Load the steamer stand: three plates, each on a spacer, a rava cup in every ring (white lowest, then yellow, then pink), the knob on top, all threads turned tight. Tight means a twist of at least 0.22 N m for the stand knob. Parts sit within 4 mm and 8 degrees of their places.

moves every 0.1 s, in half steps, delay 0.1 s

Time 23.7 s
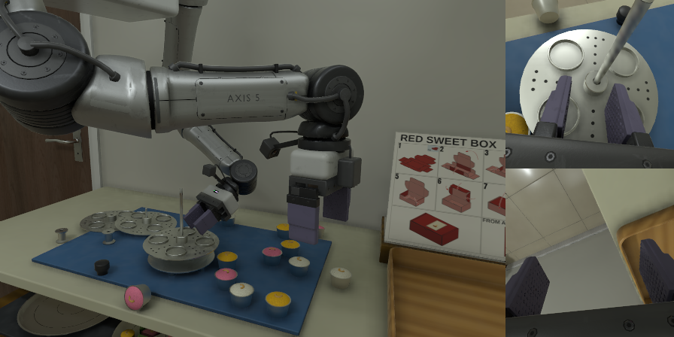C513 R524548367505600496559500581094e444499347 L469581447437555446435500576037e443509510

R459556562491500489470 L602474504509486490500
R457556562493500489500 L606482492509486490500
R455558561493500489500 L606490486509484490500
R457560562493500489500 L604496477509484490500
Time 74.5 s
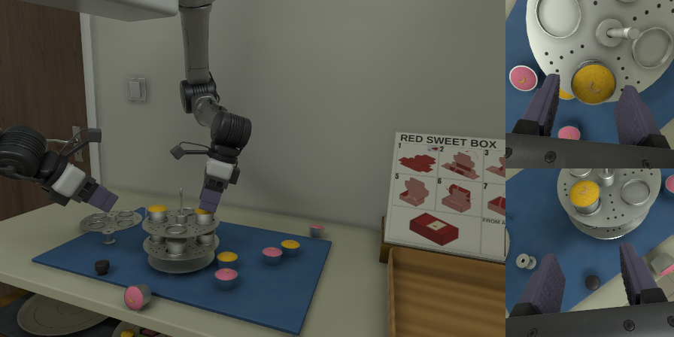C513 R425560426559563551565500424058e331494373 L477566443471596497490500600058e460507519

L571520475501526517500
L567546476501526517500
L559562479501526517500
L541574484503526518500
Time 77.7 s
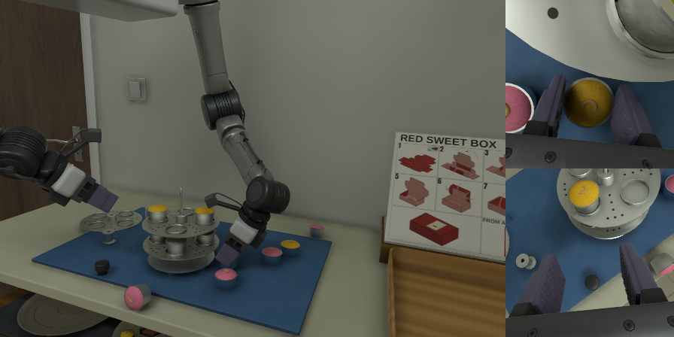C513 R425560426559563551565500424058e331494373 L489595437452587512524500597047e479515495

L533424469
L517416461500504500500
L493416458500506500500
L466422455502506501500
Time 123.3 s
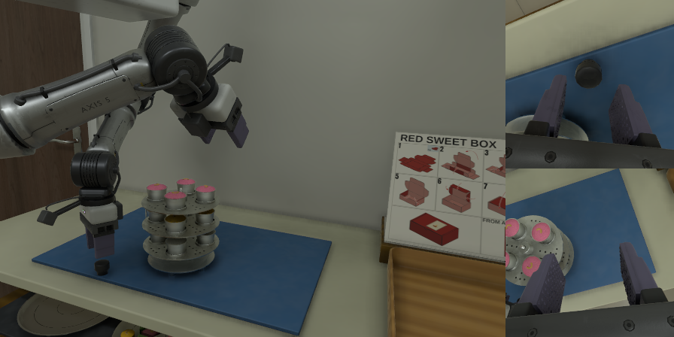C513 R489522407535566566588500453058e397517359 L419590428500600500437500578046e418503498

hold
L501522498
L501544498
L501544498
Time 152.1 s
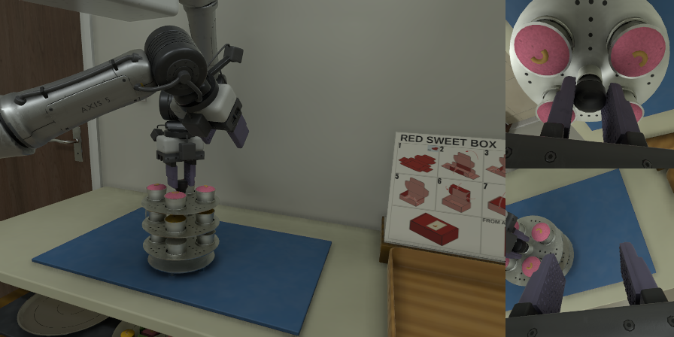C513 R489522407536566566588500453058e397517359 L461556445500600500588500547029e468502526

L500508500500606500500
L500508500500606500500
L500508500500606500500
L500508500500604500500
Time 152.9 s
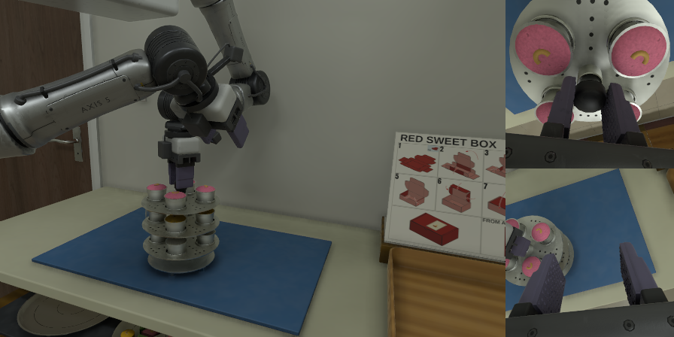C513 R489522407536566566588500453058e397517359 L461556445500600500549500413029e498500517

L499508502500608500500
L499508502500606500500e557490455
L499508502502604501500
L499508502500606500500
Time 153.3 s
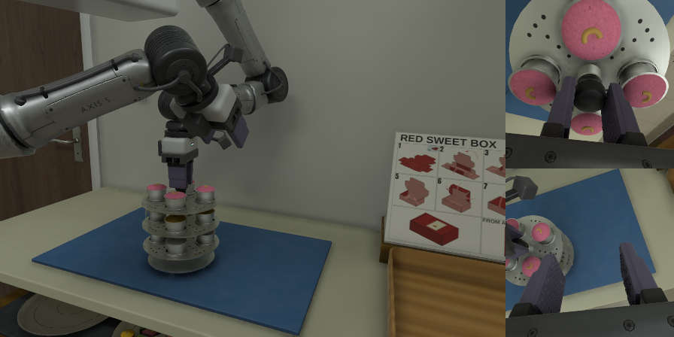C513 R489522407536566566588500453058e397517359 L461556445500600500474500404029e510498509

L499508502500606500500
L499508502501606498500
L499508502501606498500
L499508502500606500500
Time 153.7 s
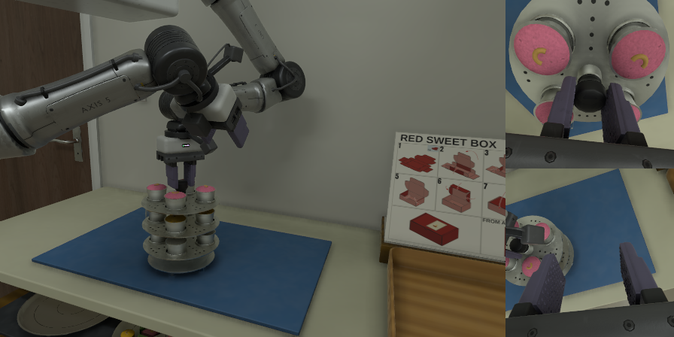C513 R489522407536566566588500453058e397517359 L460556445500600500413500450029e520495498

L499508502503604499500
L499508502503592499500
L499508502501576498500
L499508502500568500500
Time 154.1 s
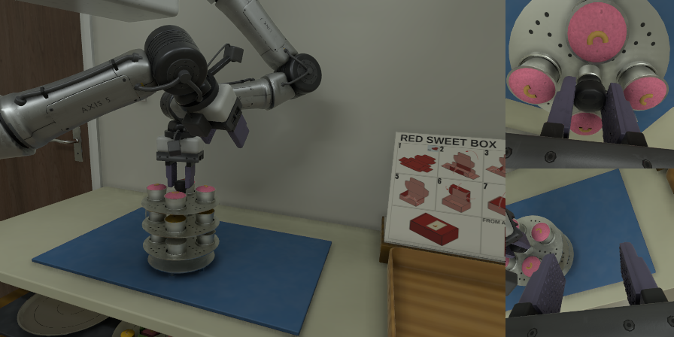C513 R489522407536566566588500453058e397517359 L460556445500600500402500518030e529492486

L501508503500564500500
L501508503501540498500
L501508503501516498500
hold
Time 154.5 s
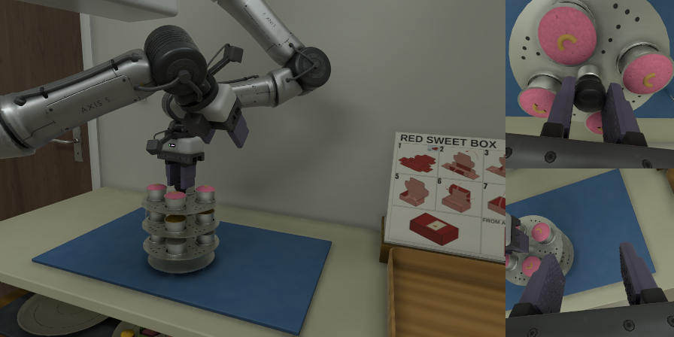C513 R489522407536566566588500453058e397517359 L460556445500600500414500551030e533489477

hold
L501504503500500500510
L501500503500492500500
L499500502501456498500
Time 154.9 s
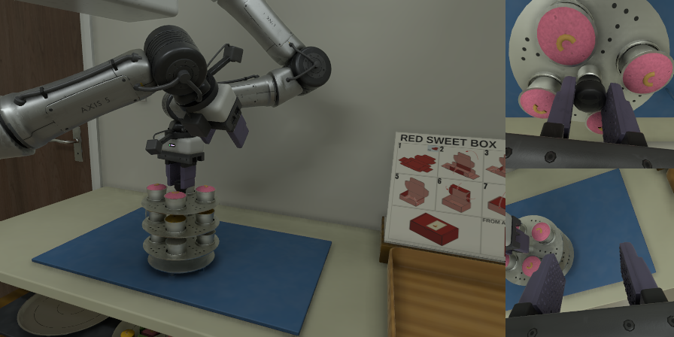C513 R489522407535566566588500453058e397517359 L460556445500600500414500551030e533489477

L500500500501416498500
L498500499500398500500
L500500500500394500500
L500500500500394500500
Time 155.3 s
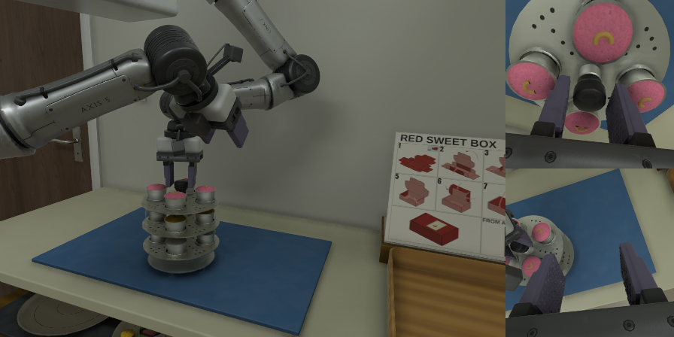C513 R489521407535566566588500453058e397517359 L460556445500600501401500483040e526493491

L499502502498394499500
L500500500498394499500
L500500500500394500500
L500500500500394500500
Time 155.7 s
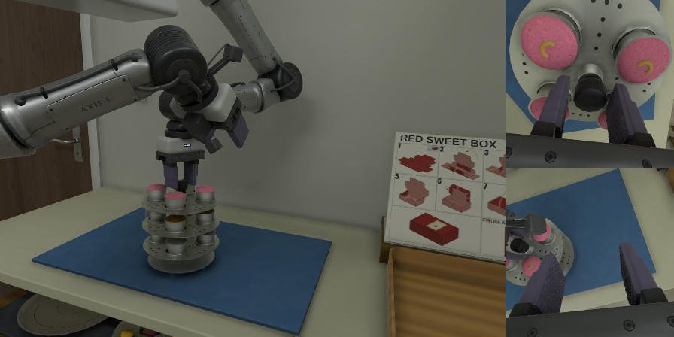C513 R489521407535566566588500453058e397517359 L461556445500600500435500424040e519496500

L500502500500394500500
L500500500500394500500
L500500500501394498500
L500500500501394498500
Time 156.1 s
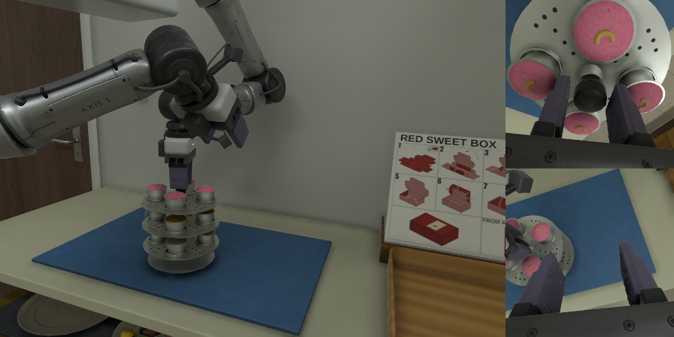C513 R489522407535566566588500453058e397517359 L461556445499600500509500400040e509499510

L498500499500394500500
L498500499500394500500
L500500500498396499500
L500500500498396499500
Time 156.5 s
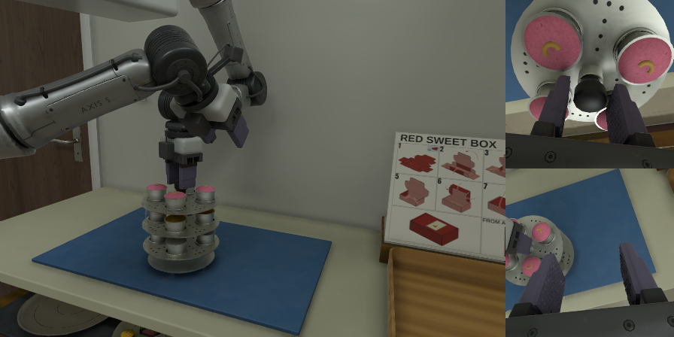C513 R489522407535566566588500453058e397517359 L460556445499600500577501437040e496501518

L500500500501394498500
L498500499500394500500
L499500497500394500500
L500500500500394500500
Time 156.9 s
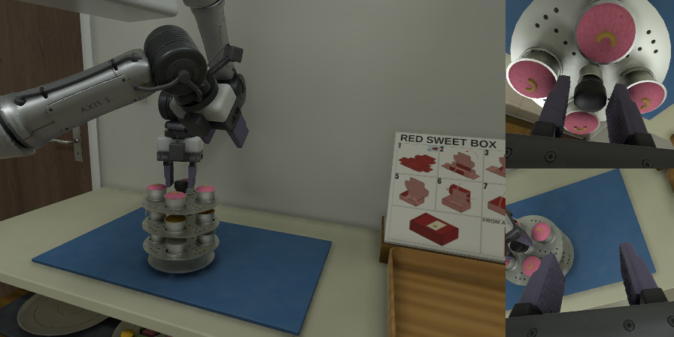C513 R489522407535566566588500453058e397517359 L460556445499600500599501510040e481502524

L500502500500394500500
L500500500500394500500
L500500500501400498500
L500500500501422498500
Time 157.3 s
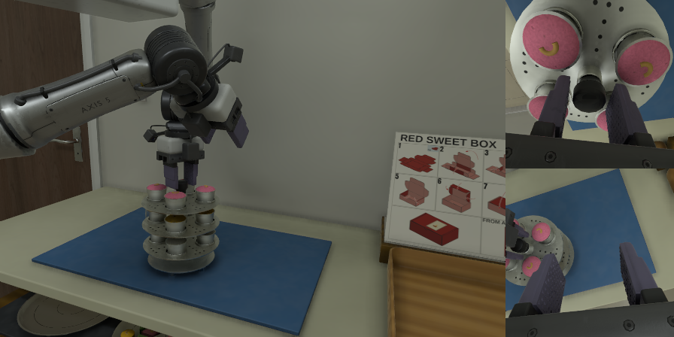C513 R489522407535566566588500453058e397517359 L461556445499600500562501578040e462502526

L500500500500448500500e455496496
L501500498500474500500
hold
L500500500
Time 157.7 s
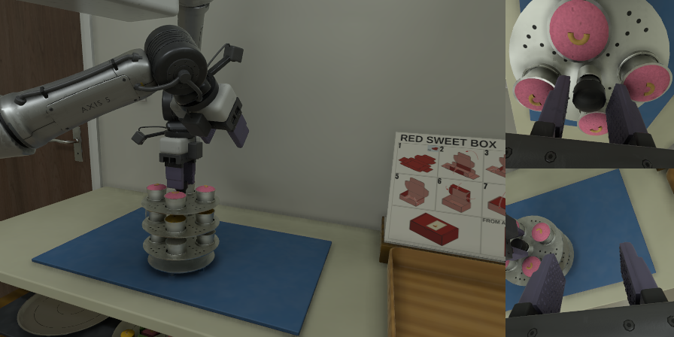C513 R489522407536566566588500453058e397517359 L461556445500600500533500594040e451502526

L500500500500500500487
L500500500
hold
hold
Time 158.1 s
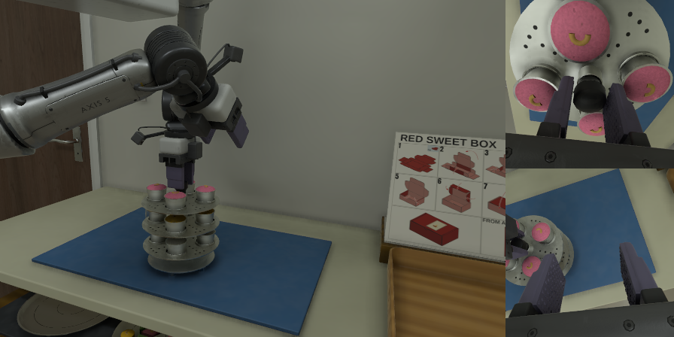C513 R489522407535566566588500453058e397517359 L460556445500600500533500594030e451502525

L500500500500504500500
L500504500500516500500
L500506500500532500496
L500508500500548500500
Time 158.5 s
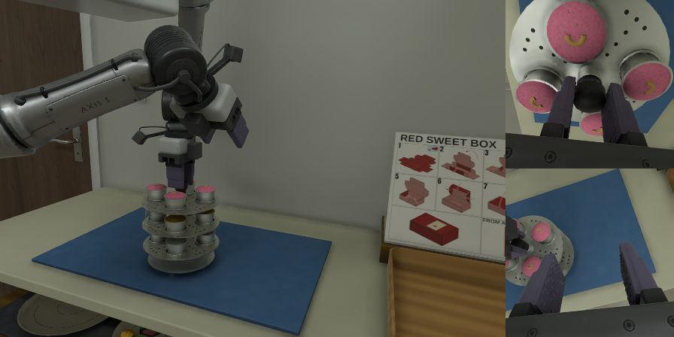C513 R489522407535566566588500453058e397517359 L460556445500600500541500591029e452502526

L500508500500562500500
L500508500500568500500
L500508500500568500500
L500508500500568500500
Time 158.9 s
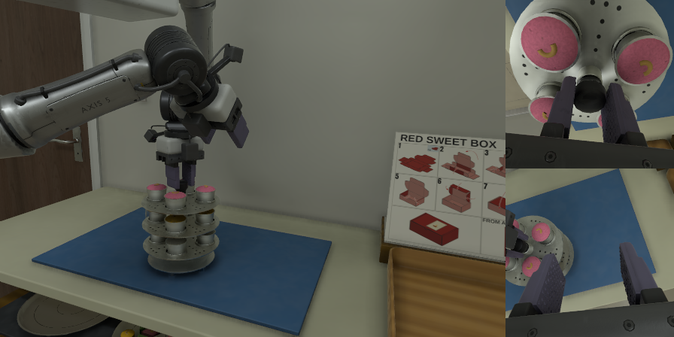C513 R489522407536566566588500453058e397517359 L460556445500600500576500565029e463502526

L500508500500568500500
L500508500500568500500
L500508500500568500500
L500508500500568500500e559498486
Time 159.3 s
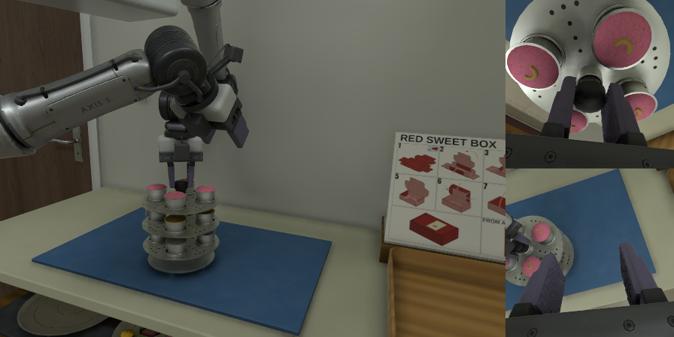C513 R489522407536566566588500453058e397517359 L461556445500600500599500514029e478502524

L500508500500568500500
L500508500500568500500
L500508500500570500500
L500508500500570500500
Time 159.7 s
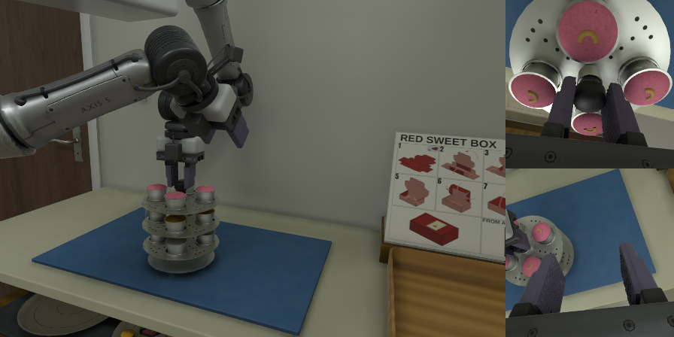C513 R489522407536566566588500453058e397517359 L461556445500600500594500465029e489502521

L500508500500568500500
L500508500500568500500
L500508500500568500500
L500508500500568500500
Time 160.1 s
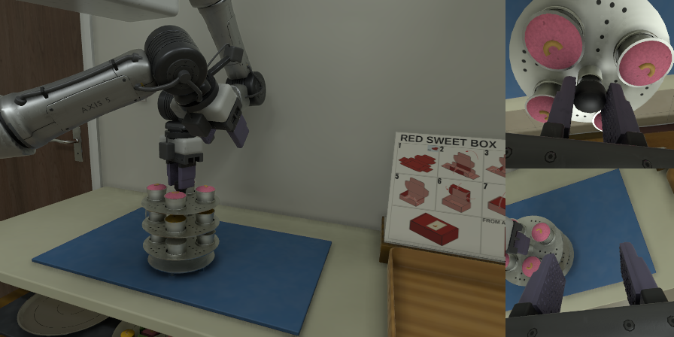C513 R489522407536566566588500453058e397517359 L461556445500600500570500428029e495501518

L500508500500568500500
L500508500500570500500
L499508502500570500500
L499508502500568500500
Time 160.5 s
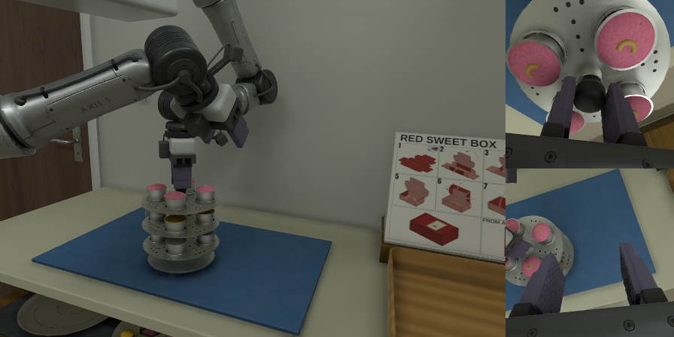C513 R489522407536566566588500453058e397517359 L461556445500600500526500403029e503500514

L499508502500568500500
L499508502500568500500
L499508502500568500500
L499508502500568500500
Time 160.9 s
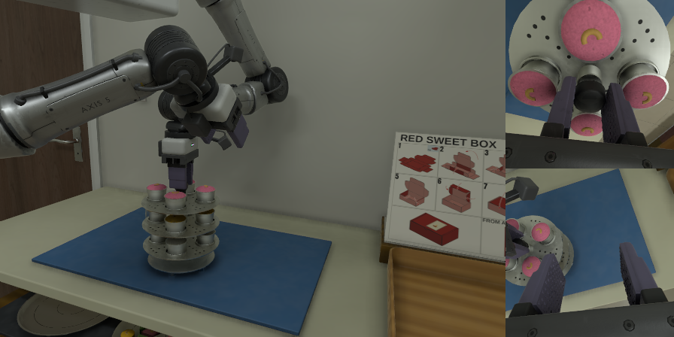C513 R489522407536566566588500453058e397517359 L461556445500600500477500403029e510498509

L499508502500568500500
L499508502500568500500
L499508502500570500500
L499508502500570500500
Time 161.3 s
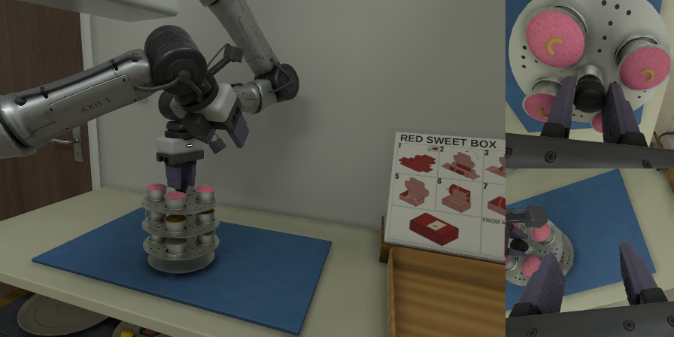C513 R489522407536566566588500453058e397517359 L461556445500600500433500426029e517497502

L499508502500568500500
L499508502500568500500
L499508502500568500500
L499508502500568500500
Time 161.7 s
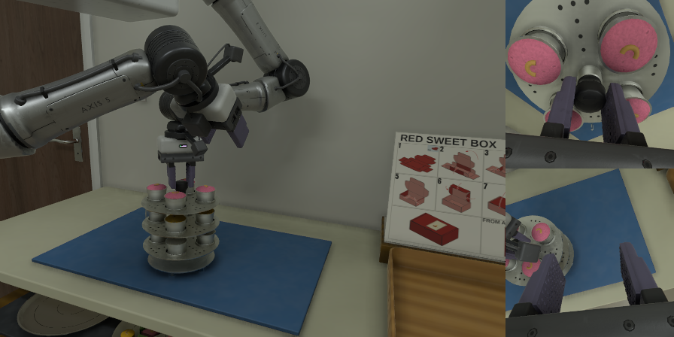C513 R489522407536566566588500453058e397517359 L460556444500600500404500474029e524494493

L499508502502568501500
L499508502502568501500
L501508503500570500500
L501508503500570500500
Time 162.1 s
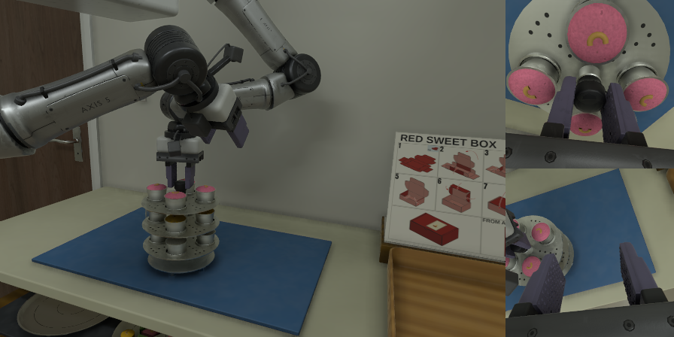C513 R489522407536566566588500453058e397517359 L460556444500600500401500517029e528492486

L501508503501564498500
L501508503501540498500
hold
hold
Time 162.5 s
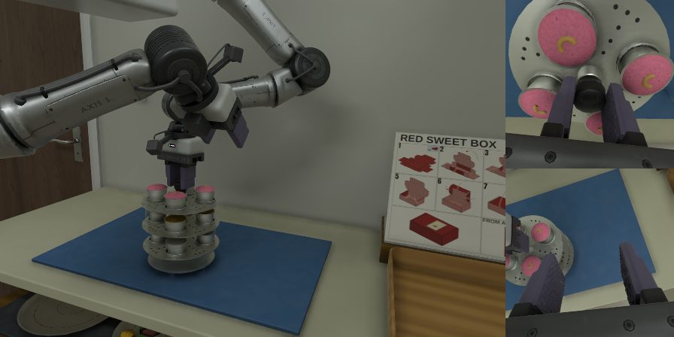C513 R489522407535566566588500453058e397517359 L460556444500600500414500551029e532489477

L501504503501502498510
L501500503501494498500
L501500503501456498500
L501500503500414500500
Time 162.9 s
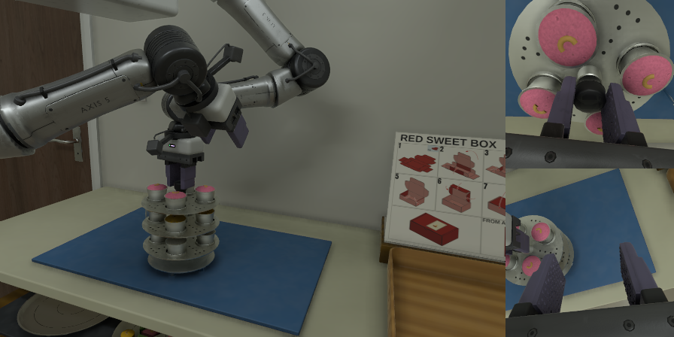C513 R489522407535566566588500453058e397517359 L460556444500600500408500540030e531490480

L499500502500394500500
L500500500500390500500
L500500500501390498500
L500500500501390498500
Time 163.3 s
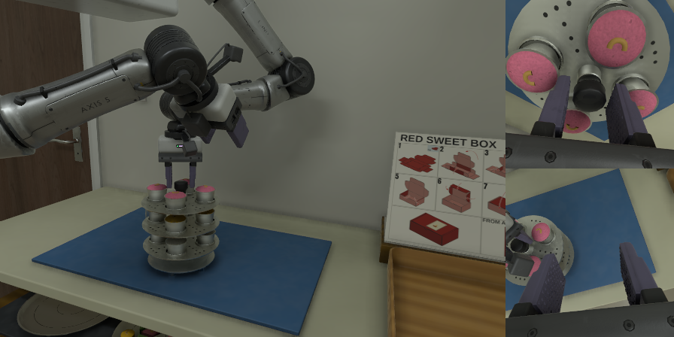C513 R489521407535566566588500453058e397517359 L461556445500600500404500471039e525493492

L500500500500390500500
L500500500498390499500
L499500502500390500500
L498502499500390500500
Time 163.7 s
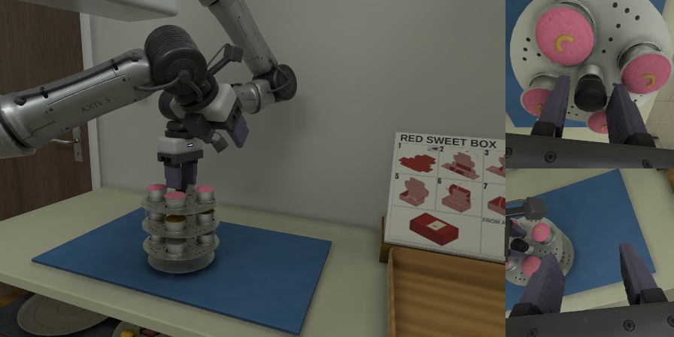C513 R489521407535566566588500453058e397517359 L461556445500600500456500410039e516497504

L501502498501390498500
L500500500501394498500
L500500500498420499500
L500500500498448499500
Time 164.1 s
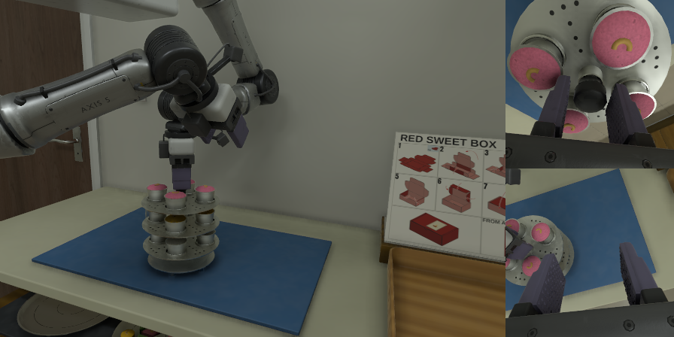C513 R489522407535566566588500453058e397517359 L460556445500600501533501405039e504500513

L500500500500474500500
hold
hold
L501500498500500500487
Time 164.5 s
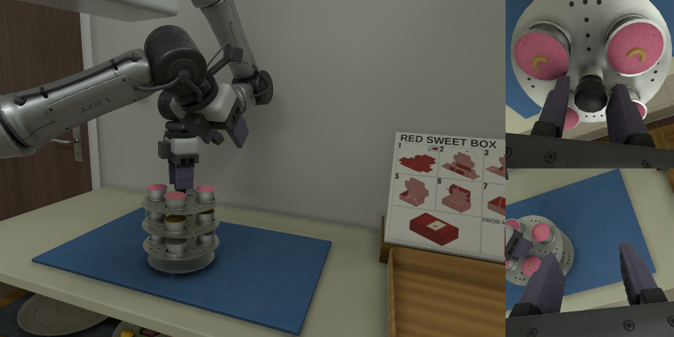C513 R489522407535566566588500453058e397517359 L460556445500600500548500412039e500500516

hold
L500500500
hold
hold
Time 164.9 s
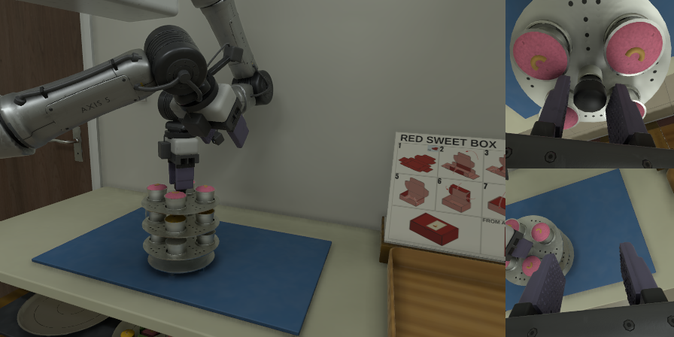C513 R489522407535566566588500453058e397517359 L460556445500600500549500413038e500500515

hold
L499500502500504500500
L499504502500516500500
L499508502500532500496
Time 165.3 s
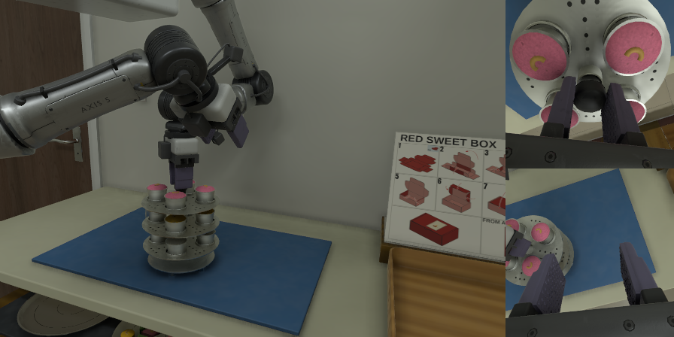C513 R489521407535566566588500453058e397517359 L461556445500600500544500410029e501500515

L499508502500548500500
L499508502500560500500
L499508502500568500500
L499508502500570500500
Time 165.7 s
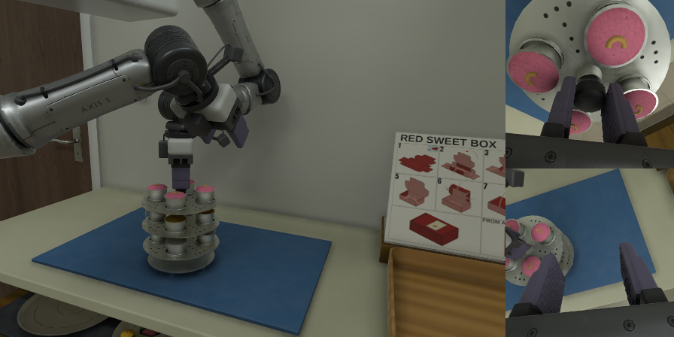C513 R489522407536566566588500453058e397517359 L461556445500600500512500401029e505499512

L499508502500568500500
L499508502500568500500
L499508502500570500500
L499508502500568500500
